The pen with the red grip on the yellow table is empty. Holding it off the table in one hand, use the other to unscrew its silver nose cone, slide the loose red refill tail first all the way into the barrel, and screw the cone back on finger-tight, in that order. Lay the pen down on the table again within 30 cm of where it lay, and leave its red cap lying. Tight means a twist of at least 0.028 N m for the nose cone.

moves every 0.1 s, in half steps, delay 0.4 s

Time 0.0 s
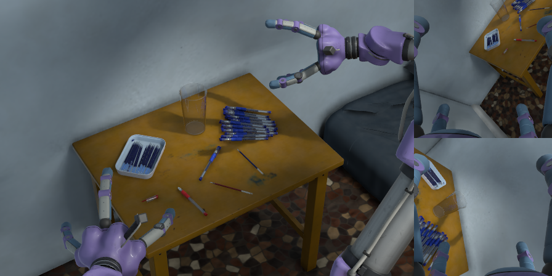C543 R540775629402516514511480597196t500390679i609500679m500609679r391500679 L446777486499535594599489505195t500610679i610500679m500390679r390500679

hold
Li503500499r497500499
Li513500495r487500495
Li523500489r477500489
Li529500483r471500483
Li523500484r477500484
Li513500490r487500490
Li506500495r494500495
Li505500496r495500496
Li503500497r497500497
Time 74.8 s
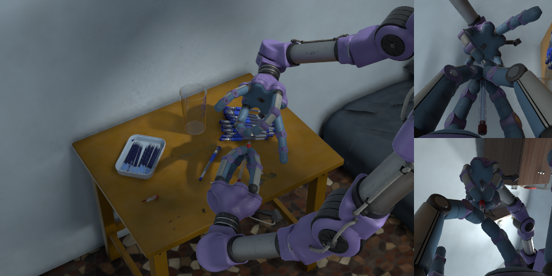C543 R521797573474522406568436466002t500489662i622500674m500510662r379500674 L516801558528476593566575500003t500511678i510500678m500488678r488500678

R527508515501514465500 Lt498472479
R528508514500514466500 Lt498472480
R528506514500514466500 Lt498472480
R526506513501514465500 Lt498472480
R526506513501514465500 Lt498472479
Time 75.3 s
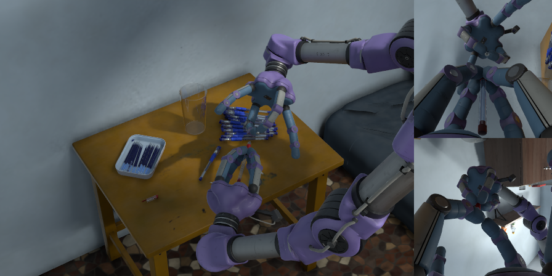C543 R526799577471531409546421458002t500489662i622500674m500510662r379500674 L516801558528476593566575500003t500511678i510500678m500488678r488500678

R527508515500514466500 Lt498472479
R526510513500516466500 Lt498472480
R520510512501518468500 Lt498472480
R519510510501520468500 Lt498472480
R520510512501520468500 Lt498472480
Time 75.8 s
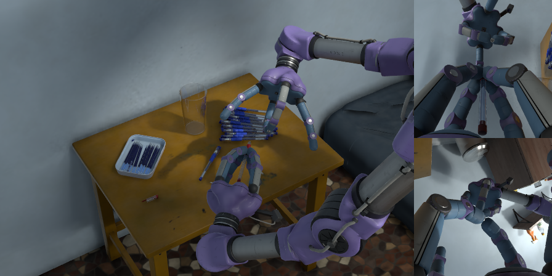C543 R533801581471541414512412454002t500489662i622500674m500510662r379500674 L516801558528476593566575500003t500511678i510500678m500488678r488500678

R521512509501520470500 Lt498472479
R519510510500522470500 Lt498472479
R519510510500522470500 Lt498472480
R520510512501520468500 Lt498472480
R517510511501520468500 Lt498472480
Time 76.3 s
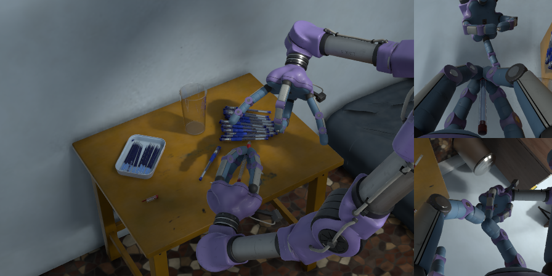C543 R538804584470550419480414454002t500489662i622500674m500510662r379500674 L516801558528476593566575500003t500511678i510500678m500488678r488500678

R516512509501522470500 Lt498472480
R516514507501524472500 Lt498472479
R513512507501526472500 Lt498472479
R513514507501526472500 Lt498472480
R512514505502526474500 Lt498472480
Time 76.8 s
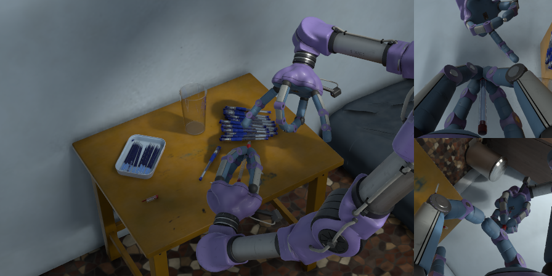C543 R543807587470560426448425460002t500489662i622500674m500510662r379500674 L516801558528476593566575500003t500511678i510500678m500488678r488500678

R512514505502528474500 Lt498472480
R513514507502528474500 Lt498472479
R511514508500526475500 Lt498472479
R510514506500526475500 Lt498472479
R510514506502528474500 Lt498472479
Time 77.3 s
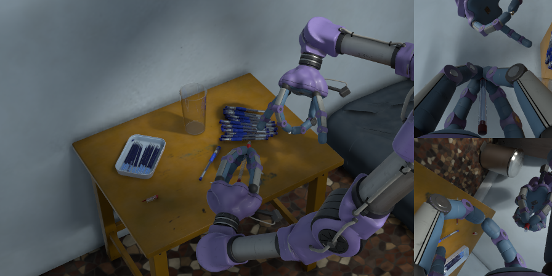C543 R547811589469569434422442476002t500489662i622500674m500510662r379500674 L516801558528476593566575500003t500511678i510500678m500488678r488500678

R509514504503530476500 Lt498472480
R506514503502530478500 Lt498472480
R505518502500530479500 Lt498472479
R504518503501532481500 Lt498472479
R504518503503532480500 Lt498472479r540501466
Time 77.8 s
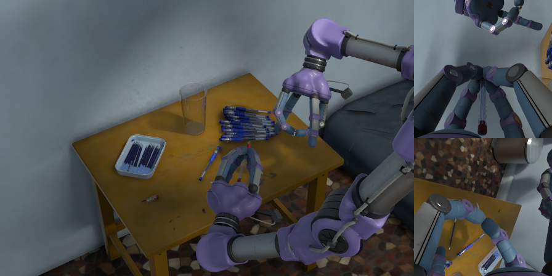C543 R550815591470577444406465500002t500489662i622500674m500510662r379500674 L516801558528476593566575500003t500511678i510500678m500488678r488500678

R504516500503532480500 Lt498472479
R503516501501532481500 Lt497472480
R504518503501532481500t500503498m499496497 Lt498473480i461501467m500536471r539501468
R504518503503532480500 Lt498478485i467501475m501529479r532501476
R503518501503534480500 Lt498480487i470501478m501527482r530501479
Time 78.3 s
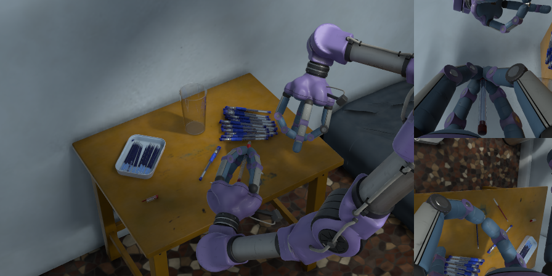C543 R551820592471584454406482528002t500489662i622500674m500510662r379500674 L516801558528476593566575500003t500511678i510500678m500488678r488500678

R502518499502534483500 Lt498480487
R499518498501534486500 Lt498480487
R496520497502536487500 Lt498480486m500527481r530501478
R497520499504536486500 Lt498480486
R496520497504536486500 Lt498480487
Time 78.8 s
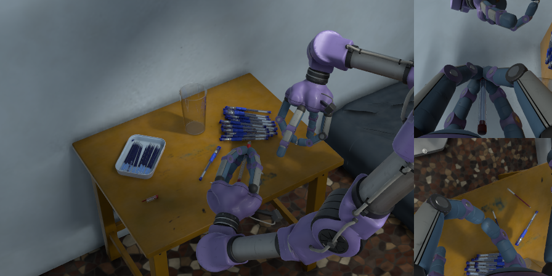C543 R552825593473589464417498556002t500489662i622500674m500510662r379500674 L516801558528476593566575500004t500511678i511500679m500488678r487500678

R495520496503536489500 Lt498480487
R496522497503534489500 Lt498480487
R496522497503534489500 Lt498480487
R495520498504536486500 Lt498480487
R495520496503536489500 Lt498480487
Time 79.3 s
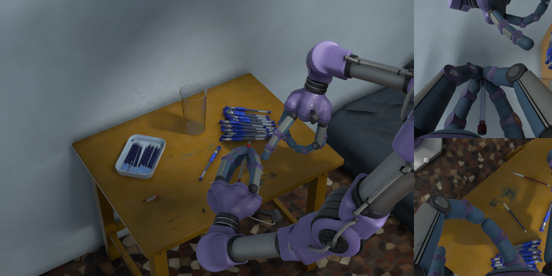C543 R551830592474593474438504578002t500489662i622500674m500510662r379500674 L516801558528476593566575500004t500511678i511500679m500488678r487500678

R491520496504536491500 Lt498480487
R490524494505538493500 Lt498480487
R488524495504538495500 Lt498480487
R490524494505538497500 Lt498480487
R490524494505536497500 Lt498480487
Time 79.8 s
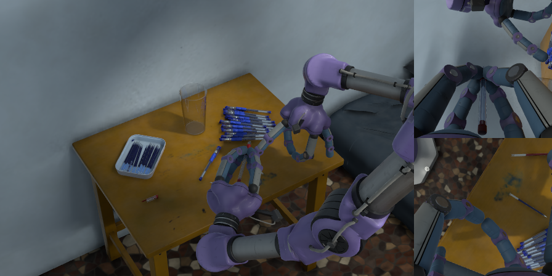C543 R550837592477596485470507595002t500489662i622500674m500510662r379500674 L516800558528476593566575500004t500511678i511500679m500488678r487500678

R488524491504536495500 Lt498480487
R487524493504538495500 Lt498480487
R487522493507538496500 Lt498480487
R489524492507538496500 Lt498480486
R490520494504532495500 Lt498480486i470500478
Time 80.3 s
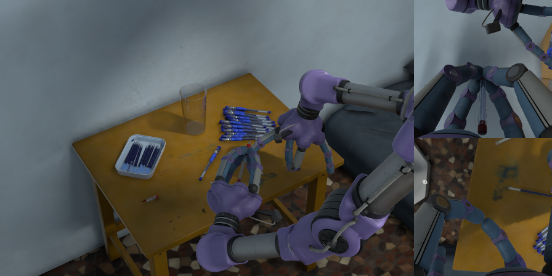C543 R547843591478597496502505600002t500489662i622500674m500510662r379500674 L516801558528476593566575500004t500511678i511500679m500488678r487500678

R494510497 Lt498480487
Lt498480487
R500500500501500502500 Lt498480487
Lt498480487
Lt498480487
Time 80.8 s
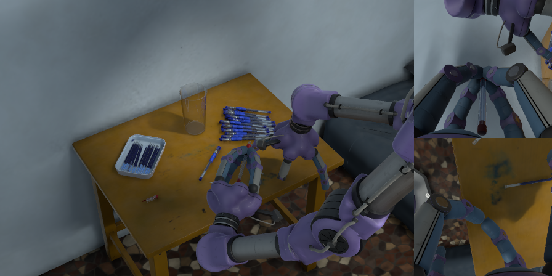C543 R544848590482598506534500594002t500489662i622500674m500510662r379500674 L516801558528476593566575500004t500511678i511500679m500488678r487500678

R501504502 Lt498480487
R502512499 Lt498480487
R500520500 Lt498480487
R500522500 Lt498480487
R501520502 Lt498480487
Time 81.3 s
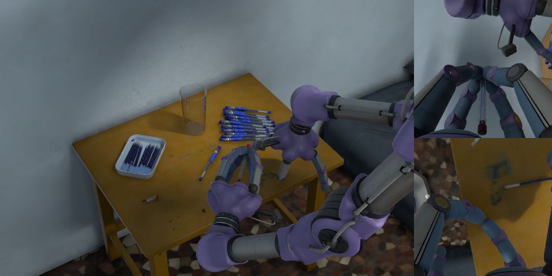C543 R544848590481598507534500594002t500489662i622500674m500510662r379500674 L516801558528476593566575500004t500511678i511500679m500488678r487500678

R500516500 Lt498480487
R500512500 Lt498480487
R499508498 Lt498480487
R500506500 Lt498480487
R500504500 Lt498480487
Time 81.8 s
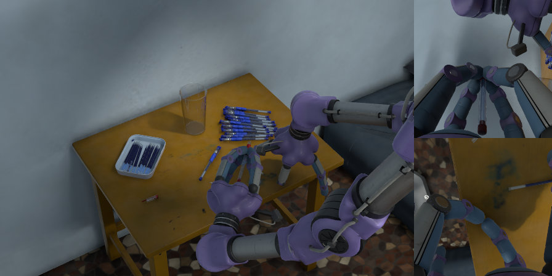C543 R544854590482598507534500594002t500489662i622500674m500510662r379500674 L516800558528476593566575500004t500511678i511500679m500488678r487500678

R500504500 Lt498480487
R499504498 Lt498480487i470501478
R500504500 Lt498480487
R502502499 Lt498480487
R502502499499500498500 Lt498480487
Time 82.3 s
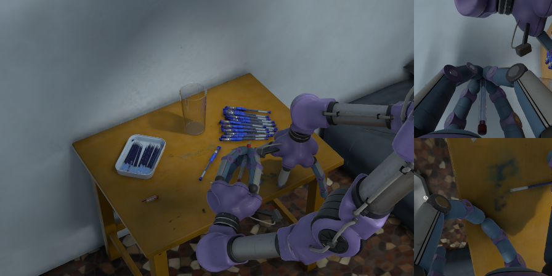C543 R544855590482598507534500594002t500489662i622500674m500510662r379500674 L516801558528476593566575500004t500511678i511500679m500488678r487500678

Lt498480487
Lt498480487
Rt500502499m500497498 Lt498480487
Rt500501500m500499500 Lt498480487
Rt500498500m500502500 Lt498480487
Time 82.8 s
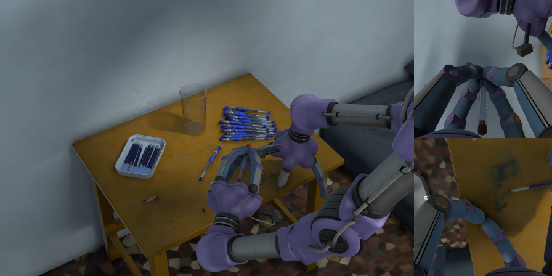C543 R544856590482598506534500594002t500489662i622500674m500510662r379500674 L516800558528476593566575500004t500511678i511500679m500488678r487500678

Rt500496500m500504500 Lt498480487
Rt500493500i504500498m500507500r496500498 Lt498480487
Ri514500491r486500491 Lt498480487
Rt500497500i516500490r484500490 Lt498480487
Ri516500489r484500489 Lt498480487
Ri512500491r489500492 Lt498480487
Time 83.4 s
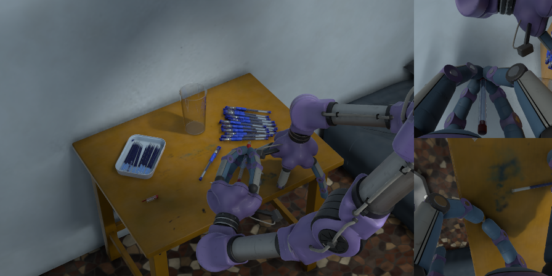C543 R544856590482598506534500594007t500486662i622500674m500513662r378500674 L516801558528476593566575500004t500511678i511500679m500488678r487500678

Rr492500493 Lt498480487
Ri505500496 Lt498480487
Rr497500497 Lt498480487
Lt498480487
R500498500t500498500m500502500 Lt498480487
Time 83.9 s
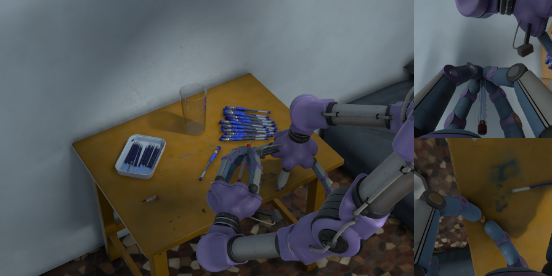C543 R544856590482598506534500594016t500482662i643500660m500518663r357500660 L516801558528476593566575500004t500511678i511500679m500488678r487500678

R500492500 Lt498480487
R502488499r499500500 Lt498480487
R502488499 Lt498480487i470500478
R500484500 Lt498480487
R500476500 Lt498480487
R502468499 Lt498480487
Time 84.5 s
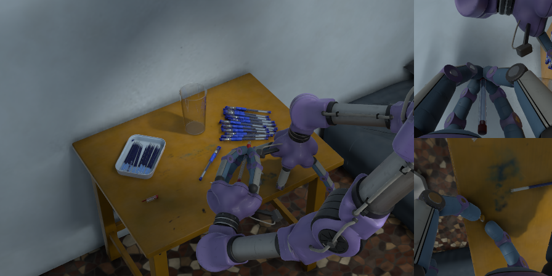C543 R544855590482598506534500594019t500481663i646500658m500519663r355500658 L516801558528476593566575500004t500511678i511500679m500488678r487500678

R503464501 Lt498480487
R501470502498500501500 Lt498480487
R500484500 Lt498480487
Lt498480487
Lt498480487
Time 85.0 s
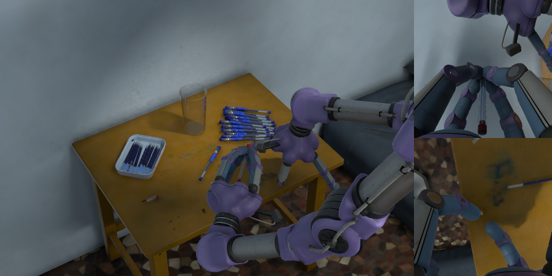C543 R545849589482598506534500594020t500480663i646500658m500520663r354500657 L516801558528476593566575500004t500511678i511500679m500488678r487500678

Lt498480487
R497498499500494500500t500501500m500499500 Lt498480487
R492494498502480499500t500503498i497500502m500496497r503500502 L498498496t498480487
R487488498502468499500t500501500i500500499m500499500r501500500 L496498493t498480487
R485486497503462501500t500502499i499500501m500497498r502500502 L497498490t498480487
R485486497504462503500t500500501i503500498m500500501r498500498 L498498492t498480487
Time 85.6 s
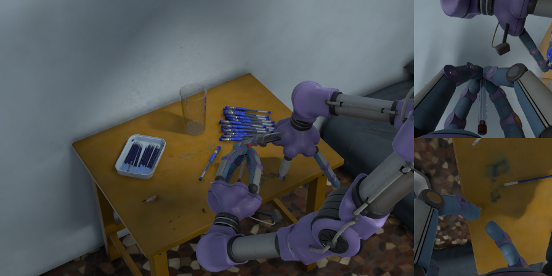C543 R545845589482598505533501594020t500480663i646500658m500520663r354500658 L516801558528476593566575500004t500511678i511500679m500488678r487500678

R485486497504462503500t500501500i500500501m500499500r499500500 L498498492t498480487
R483486498503464501500t500500501i500500499m500501502r499500499 L496496493t498480487
R484488500503464501500r497500497 L496496493t498480487
R485488497503462501500r498500498 L498498492t498480487
R486490496503462501500 L498498492t498480487
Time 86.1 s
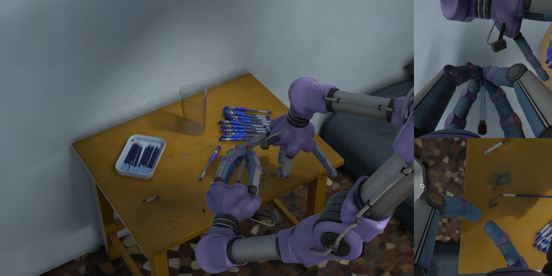C543 R541843589480598503507499600015t500483662i646500658m500517661r355500658 L516800556528476593566575500004t500511678i511500679m500488678r487500678

R485492497503464501500i501500500 L498498492t498480487
R485492497504464503500i500500501 L496498493t498480487
R485492497505464504500i500500501 L498498492t498480487
R485492497504464503500 L498496492t498480487
R485492497503464501500 L498496492t498480487
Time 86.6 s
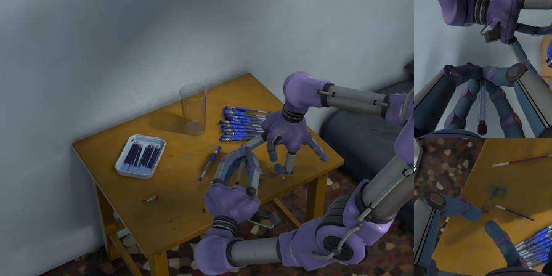C543 R537839588479598498469495595016t500483663i646500657m500518663r354500657 L515799554528476593566575500004t500511678i511500679m500488678r487500678

R485492497503464501500 L496496493t498480487
R485494497504464503500 L496498493t498480487
R485496497505464504500 L496498493t498480487
R485496497505462504500 L496496493t498480487i470501478
R485494497503462505500 L498496492t498480487
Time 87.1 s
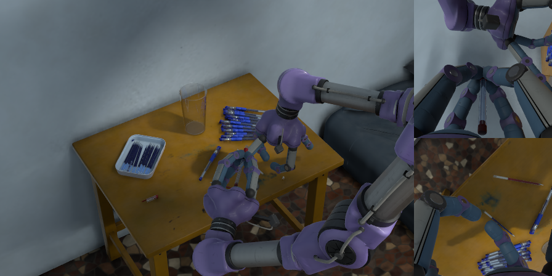C543 R533837587478597494442492581016t500483663i645500659m500518663r354500657 L514798552528476593566575500004t500511678i511500679m500488678r487500678

R485496497503464505500 L498498492t498480487
R485498497505464504500 L498498492t498480487
R485496497506464506500 L496498493t498480487
R483498498505464504500 L496498493t498480487
R485502497504464503500 L498496492t498480487
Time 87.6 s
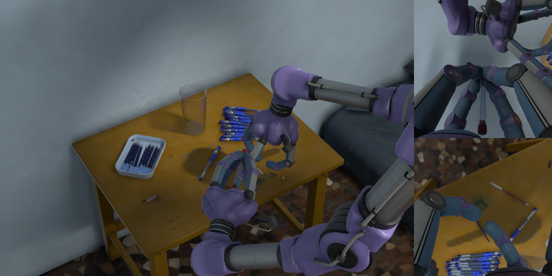C543 R529836586477597490416486552016t500483663i645500659m500518663r354500657 L513798550528476593566575500004t500511678i511500679m500488678r487500678

R485500497505464504500 L498496492t498480487
R486500496506464506500 L498498492t498480487
R485502497506464506500 L496498493t498480487
R483502498506464506500 L496498493t497480487
R485502497506464506500 L496496493t497480487
